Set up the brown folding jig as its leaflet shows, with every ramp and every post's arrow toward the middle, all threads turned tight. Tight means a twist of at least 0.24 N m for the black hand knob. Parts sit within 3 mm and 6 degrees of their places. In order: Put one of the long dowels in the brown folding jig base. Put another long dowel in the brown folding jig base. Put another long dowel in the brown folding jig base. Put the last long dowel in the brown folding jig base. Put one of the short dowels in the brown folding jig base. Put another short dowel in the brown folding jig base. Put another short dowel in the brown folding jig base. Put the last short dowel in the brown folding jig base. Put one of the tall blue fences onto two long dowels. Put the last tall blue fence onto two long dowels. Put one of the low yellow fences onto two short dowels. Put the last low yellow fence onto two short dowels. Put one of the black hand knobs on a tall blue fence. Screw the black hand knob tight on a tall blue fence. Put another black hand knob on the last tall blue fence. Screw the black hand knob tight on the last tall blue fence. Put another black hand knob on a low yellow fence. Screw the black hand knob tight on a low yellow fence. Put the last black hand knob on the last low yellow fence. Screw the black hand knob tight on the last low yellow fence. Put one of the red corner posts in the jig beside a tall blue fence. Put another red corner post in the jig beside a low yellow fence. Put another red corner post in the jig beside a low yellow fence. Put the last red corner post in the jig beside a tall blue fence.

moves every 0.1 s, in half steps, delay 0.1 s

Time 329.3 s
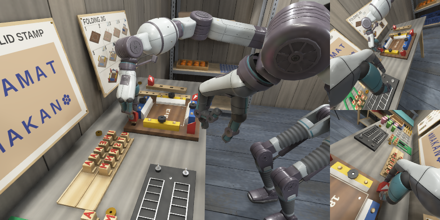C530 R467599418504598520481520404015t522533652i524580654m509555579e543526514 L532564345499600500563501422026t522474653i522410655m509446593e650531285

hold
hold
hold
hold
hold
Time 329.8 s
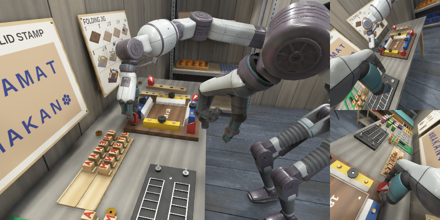C530 R468601418503598520481520404015t522533652i524580654m509555579e543526515 L532565345499600500563501422026t522474653i522410655m509446593e650531285

hold
R500498500
R498496500498504500500
R498498500496504500500
R498504502498502500500
R498510500
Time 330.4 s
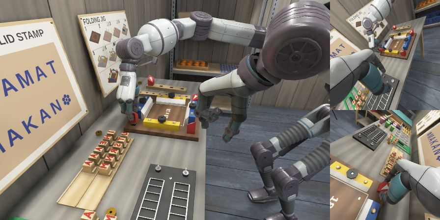C530 R467600418504598518479518404015t522533652i524580654m509555579e543526516 L532565345499600500563501422026t522474653i522410655m509446593e650531285

R500510500
R500510500
R500508500
R500510500
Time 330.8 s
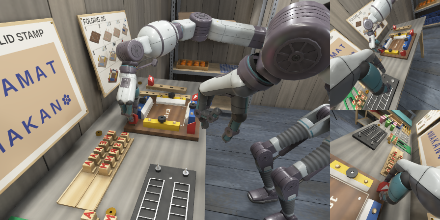C530 R467602418504598518479518404015t522533652i524580654m509555579e543527516 L532565345499600500563501422026t522474653i522410655m509446593e650531285

R500510500
R500510500
R500510500
R500508500
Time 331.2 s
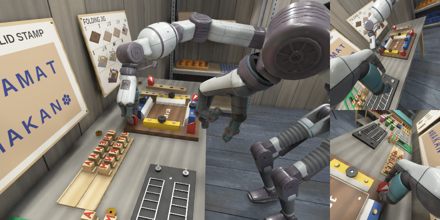C530 R467604418504598518479518404015t522533652i524580654m509555579e543529516 L532565345499600500563501422026t522474653i522410655m509446593e650531285

hold
hold
Rt501511498i501489497
Rt500499500i500499500
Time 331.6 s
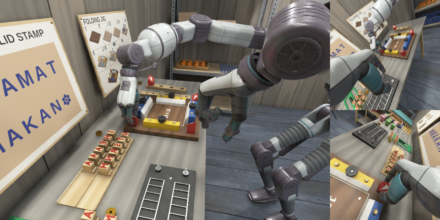C530 R467605418504598518479518404015t522533652i524580654m509555579e543529516 L532565345499600500563501422026t522474653i522410655m509446593e650531285

Ri500501500
hold
Rt501500500i500501500
Rt500499500
Rt500496500i500504500
hold
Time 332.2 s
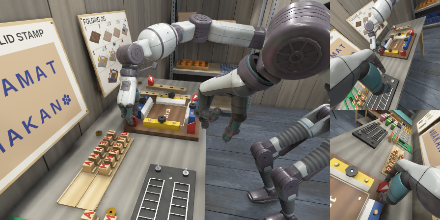C530 R467605418504598518479518404019t522530653i523582655m509555579e543529516 L532565345499600500563501422026t522474653i522410655m509446593e650531285

Ri500504500m500499502
Rt499500500i499503500m500499507
R500488500i499503500m500500507
R500466500m500500508e504476500
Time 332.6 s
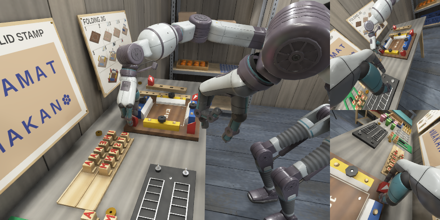C530 R467605418504598518479518404024t522527653i523587655m509554584e543529516 L532565345499600500563501422026t522474653i522410655m509446593e650531285

R502442508500502500500m500500507
R504424522500508502500m500499504
R504430548500516502500m500500503e518448554
R508458578500524502500e522452578
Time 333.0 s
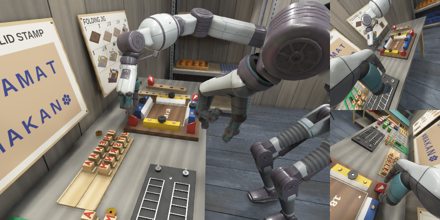C530 R468592422503598518474518405024t521527653i522589655m509554591e544523518 L532565345499600501563501422026t522474653i522410655m509446593e650531285

R510482596500532502500e530454594
R509496602500538502500e534460596
R507496602500540504500e538456588
R510500602500544504500m500500501e540472590
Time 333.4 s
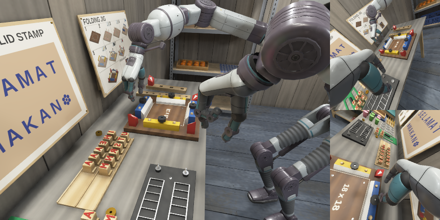C530 R470588442506598517451517415024t521527653i522589655m509554592e551512537 L532565345499600500563501422026t522474653i522410655m509446593e650531285

R511498600500546506500e540492594
R509500602500548506500e538506590
R509500602498550506500e540514588
R509500602498552506500e542514582
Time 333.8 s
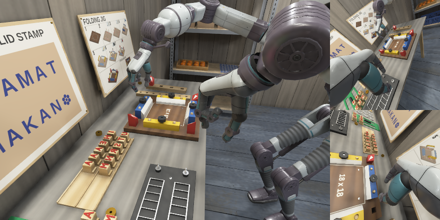C530 R472588465506599514423514438024t521527653i522589655m509554593e559509558 L532565345499600501563501422026t522474653i522410655m509446593e650531285

R509500602498552506500e540522576
R509498600498550506500e540528572
R509500602498550506500e542518564
R509500602498548506500e544526564
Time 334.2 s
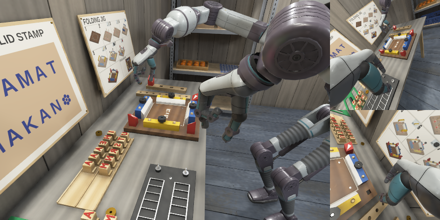C530 R475588487506599509405508471024t521527653i522589655m509554593e569514576 L532565345499600501563501422026t522474653i522410655m509446593e650531285

R509500602498546506500e544532562
R509502604496544506500
R509502602496540504500
R512504598498536504500
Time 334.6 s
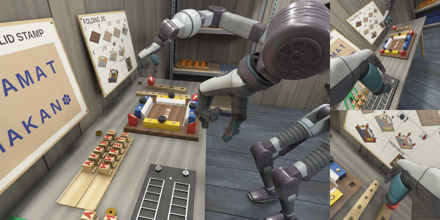C530 R477588509503600503400502505024t521527653i522589655m509554593e579520589 L532565345499600501563501422026t522474653i522410655m509446593e650531285

R510506588500530504500e540512538
R508512574500522502500e534508530
R504516552500514500500
R502520530500508500500
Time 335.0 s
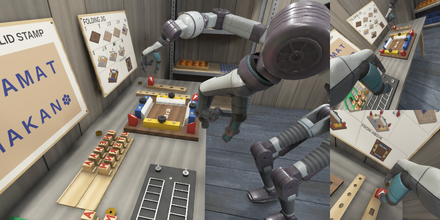C530 R479590527500600501403500525024t521527653i522589655m509554593e589524598 L532565345499600500563501422026t522474653i522410655m509446593e650531285

R500516516
R500510506
R500502500
hold
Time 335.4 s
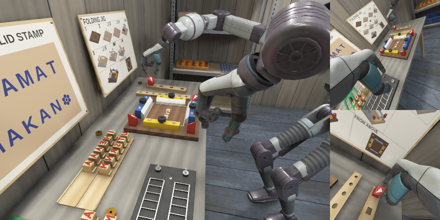C530 R479592530500600501404500528024t521527653i522589655m509554593e590526600 L532565345499600500563501422026t522474653i522410655m509446593e650531285

hold
hold
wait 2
R500520500
R498540500
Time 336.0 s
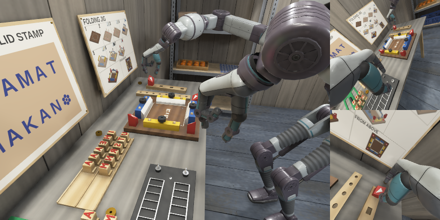C530 R479593530500600502404500527024t521527653i522589655m509554593e590526600 L532565345499600500563501422026t522474653i522410655m509446593e650531285

R498550500498500500500
R498544500e498508500
R500534500
R500520500
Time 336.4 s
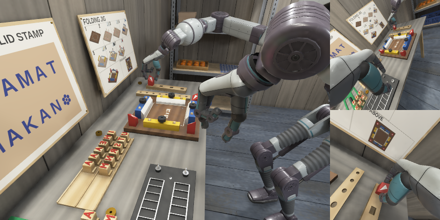C530 R479603530500600501404500527024t521527653i522589655m509554593e589528600 L532565345499600500563501422026t522474653i522410655m509446593e650531285

R500512500
hold
hold
hold
Rt500502500i500497500
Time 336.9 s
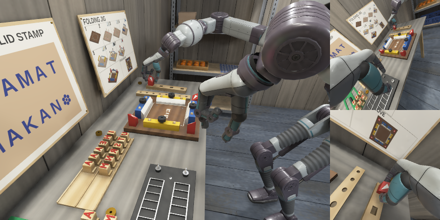C530 R479605530500600501404500527024t521527653i522589655m509554593e589529600 L532565345499600500563501422026t522474653i522410655m509446593e650531285

Rt500504500i500495500
hold
Rt500503500i501495500
Rt500502500i501495500
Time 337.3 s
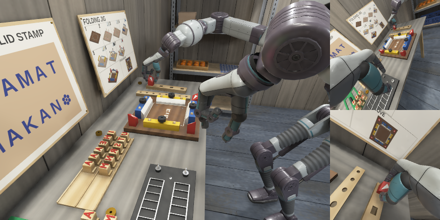C530 R479605530500600501404500527018t521531653i523584655m509554593e589529600 L532565345499600500563501422026t522474653i522410655m509446593e650531285

Rt500502500
Rt500498501i499500500
Rt501507499i501492498m500500498
Rt501516496i502484495m500499496
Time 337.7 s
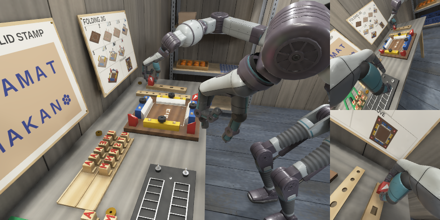C530 R479605530500600501404500527017t521531653i523582655m509554593e589529600 L532565345499600500563501422026t522474653i522410655m509446593e650531285

Rt502523494i504478493
R500490500t502521494m500500496
R500470500t502522494i503478493m500500496
R502452484m500500496
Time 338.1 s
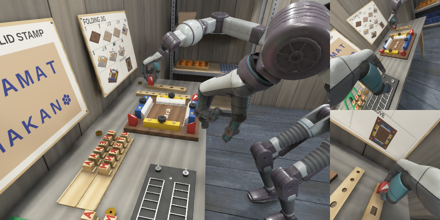C530 R479603530500600501404500527013t521533653i524579654m509554588e589529600 L532565345499600500563501422026t522474653i522410655m509446593e650531285

R502444458500498500500m500500496e486474484
R500454428500496500500e470470470
R500476408500496500500m500500496e456472456
R503492394500496500500e448474446
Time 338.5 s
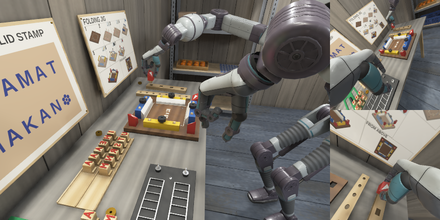C530 R479593519500600500403500526013t521533653i523579654m509554583e586524597 L532564345499600500563501422026t522474653i522410655m509446593e650531285

R503498390500494500500m500501497
R503500392500494500500
R503504396500494500500e446486434
R502510404t503522494m500501499e450486434
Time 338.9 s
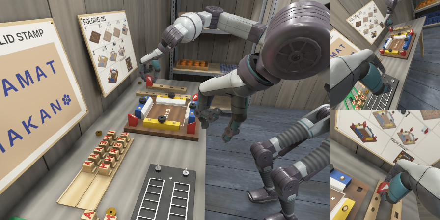C530 R479593495500600501402500522014t521533653i523579654m509555580e574521584 L532565345499600500563501422026t522474653i522410655m509446593e650531285

R502516418500496500500e458496444
R502524444e470504460
R500526470
R500522490
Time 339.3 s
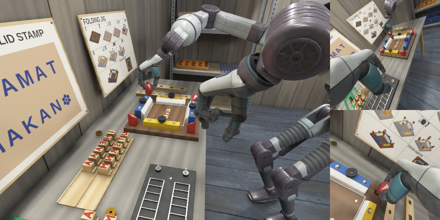C530 R479597480500600501402500520014t521533653i523579654m509555579e565519572 L532565345499600500563501422026t522474653i522410655m509446593e650531285

R500508498
hold
hold
hold
hold
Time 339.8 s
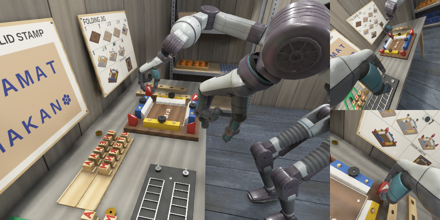C530 R479599479500600501402499520014t521533653i523579654m509555579e564520571 L532565345499600500563501422026t522474653i522410655m509446593e650531285

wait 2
R500502502500502498500
R498506502500504496500
R496508502
R498510502
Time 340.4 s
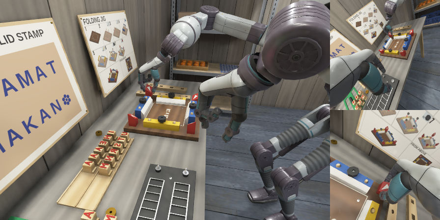C530 R479599479501600501402501521014t521533653i523579654m509555579e564520571 L532565345499600500563501422026t522474653i522410655m509446593e650531285

R500510500
R500510500
R500510500
R500510500
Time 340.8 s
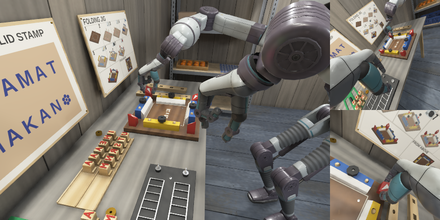C530 R479601479501600501402501521014t521533653i523579654m509555579e563521571 L532565345499600500563501422026t522474653i522410655m509446593e650531285

R500508500
R500508500
R500510500
R500510500
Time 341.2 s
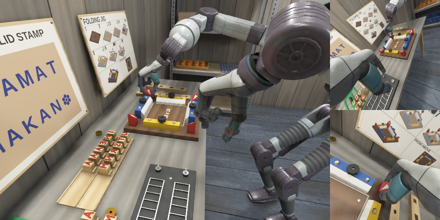C530 R479603479501600501402501521014t521533653i523579654m509555579e563522571 L532565345499600500563501422026t522474653i522410655m509446593e650531285

R500508500
hold
hold
hold
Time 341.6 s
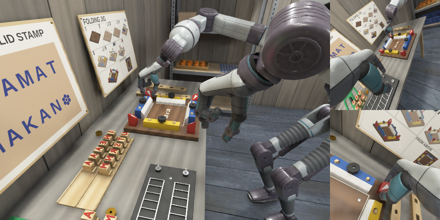C530 R479605479501600501402501521015t522532653i523579654m509555579e563523570 L532565345499600500563501422026t522474653i522410655m509446593e650531285

hold
Rt502511497i502489497
Rt501500500i500499500
Rt500499500i500501500
hold
Rt500499500i500501500
hold
Rt500496500i499505500m500500501
Rt500495500i499507500m500499506
Rt500497500m500500507
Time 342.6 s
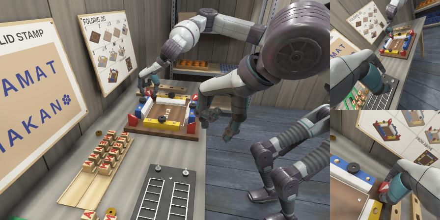C530 R479605479501600501402501521021t521528653i523584655m509555580e563523570 L532565345499600500563501422026t522474653i522410655m509446593e650531285

Rm500500507
R500488500t500501500m500500507e502486498
R500466500m500498505
R504444512m500499504
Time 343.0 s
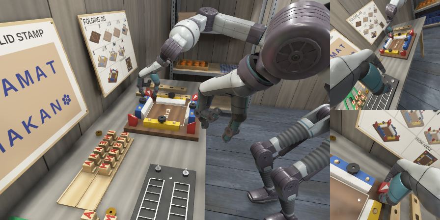C530 R479603479501600501402501521025t521527653i522589655m509554590e563522570 L532565345499600500563501422026t522474653i522410655m509446593e650531285

R510434534m500500502
R518438558e542480550
R522446574e552482560
R526456586e558494566
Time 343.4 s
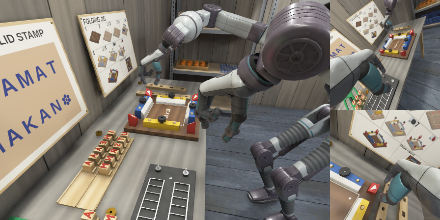C530 R482590488501600501402501521024t521527653i522589655m509554592e569518577 L532565345499600501563501422026t522474653i522410655m509446593e650531285

R526462590500502500500e562504568
R526464590e560522566
R526462590e562532566
R526464590
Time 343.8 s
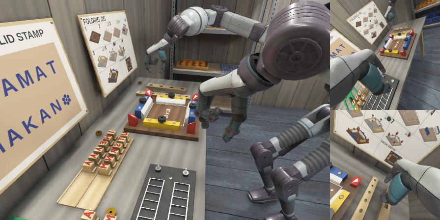C530 R488581508501600500402501522024t521527653i522589655m509554592e582519592 L532565345499600501563501422026t522474653i522410655m509446593e650531285

R526464590500500500500e564530556
R526464588e562538552
R526468588502500500500e562530546
R522474580
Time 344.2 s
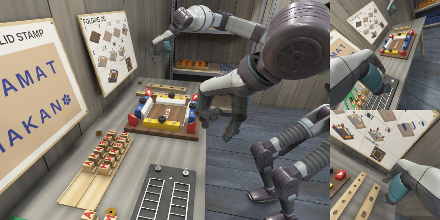C530 R494573527500600500402500522024t521527653i522589655m509554592e597527605 L532565345499600500563501422026t522474653i522410655m509446593e650531285

R518482566
R514494550
R510508530e520524514
R504512514
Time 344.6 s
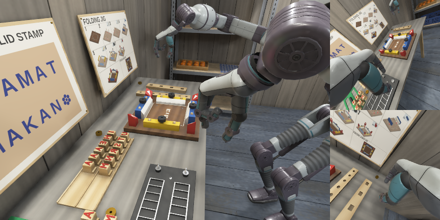C530 R498571541500600500402500522024t521527653i522589655m509554592e608531612 L532565345499600500563501422026t522474653i522410655m509446593e650531285

R500508506
hold
hold
hold
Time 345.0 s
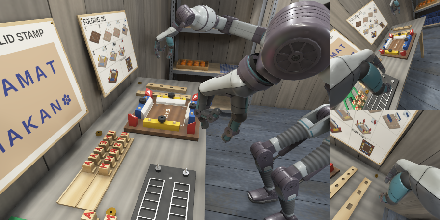C530 R498572542500600501402500522024t521527653i522589655m509554592e609534613 L532565345499600500563501422026t522474653i522410655m509446593e650531285

hold
hold
hold
hold
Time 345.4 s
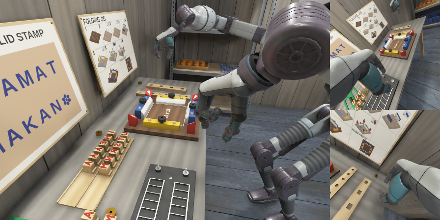C530 R498572542500600501402500522024t521527653i522589655m509554592e609533613 L532565345499600500563501422026t522474653i522410655m509446593e650531285

hold
hold
hold
hold
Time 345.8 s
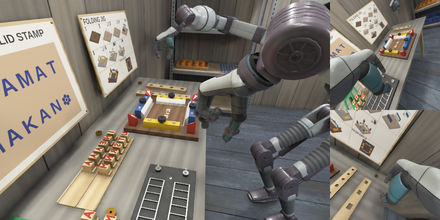C530 R498572542500600501402500522024t521527653i522589655m509554592e609533613 L532565345499600500563501422026t522474653i522410655m509446593e650531285

done
